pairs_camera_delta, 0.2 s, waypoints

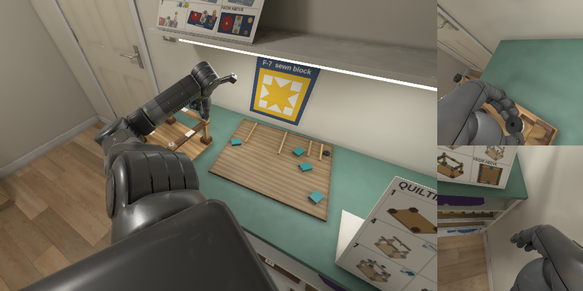R 431 487 102, -24 73 64, 92 -4 39, 96, tips 15 -12 123, 21 106 124, 4 106 125, -13 107 122, -28 104 102. L -58 -128 742, 4 74 67, 39 61 -69, 23, tips 15 -27 124, 24 -65 126, 7 -65 126, -10 -40 66, -21 -39 60. Base. Head 62 46. Camera 617, 0 -69 -72

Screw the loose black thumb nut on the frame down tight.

R: position x=+0 y=+0 z=+0 | L: position x=-1 y=+1 z=+0 rotation rx=+0.1 ry=+20.6 rz=+21.2 grip=-16 thumb thumb_x=+1 thumb_y=-11 thumb_z=-3 index index_x=-1 index_y=+6 index_z=-2 middle middle_x=-1 middle_y=+5 middle_z=-2 ring ring_x=+0 ring_y=+0 ring_z=-3 little little_x=+0 little_y=+0 little_z=-3 | base forward=+0 left=+0 turn_left=+0.0
